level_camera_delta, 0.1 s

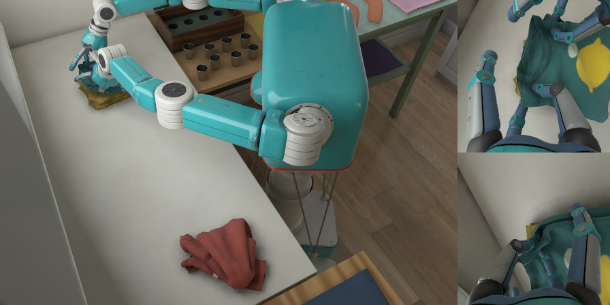R -476 943 1120, -44 88 -19, 78 27 -56, 2, tips 0 -1 122, 75 0 122, 0 14 122, -75 0 122. L -409 937 1005, -43 82 37, 5 -39 92, 0, tips 0 7 122, 75 0 122, 0 -6 126, -75 0 122. Base. Camera 1799, 1 79 61, 100 -1 0

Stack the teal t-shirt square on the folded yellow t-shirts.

R499502500500500500498t500522482i501500500m500468477r500500500 L499501500t500479485i500500500m500537466r500500500 B500500500
